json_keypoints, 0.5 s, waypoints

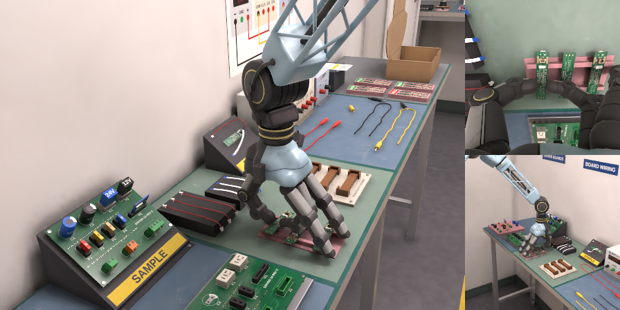R 790 10 18, -1 -1 -100, -100 6 1, 10, tips 0 -19 157, 30 116 164, 0 15 159, -30 114 165. Camera 477 637 507, 49 -75 -44, -85 -52 -5
{"arm": {"points": [790.6, 11.0, 137.8, 805.0, 9.4, 17.8, 774.8, 11.2, 17.9], "thumb": [0.0, -18.9, 157.4], "index": [30.3, 115.9, 164.2], "middle": [0.0, 14.7, 159.3], "ring": [-30.3, 114.1, 165.4]}}

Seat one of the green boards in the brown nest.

{"arm": {"points": [798.6, -49.0, 171.1, 811.4, -50.4, 51.0, 784.8, -48.8, 51.1], "thumb": [0.0, -16.5, 157.5], "index": [30.3, 113.1, 166.3], "middle": [0.0, 13.0, 159.3], "ring": [-30.3, 113.2, 165.7]}}
